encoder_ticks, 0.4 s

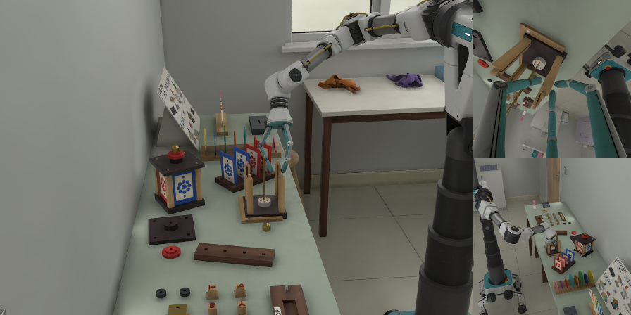R joints 64 66 -87 107 105 -49 -150, 501 -216 123, 4 59 -81, -100 6 -1, 25, tips 0 -32 200, 11 6 199, -11 7 199. Torso joints 500. Base. Camera 708 1389 872, -4 -92 -40, -100 5 -3
2772,2797,1055,3260,3238,1487,347,25,0,-32,200,11,6,199,-11,7,199,500,0,0,2048

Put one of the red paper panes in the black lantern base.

2779,2812,1063,3267,3250,1473,340,26,0,-31,200,12,7,200,-11,7,199,500,0,0,2048
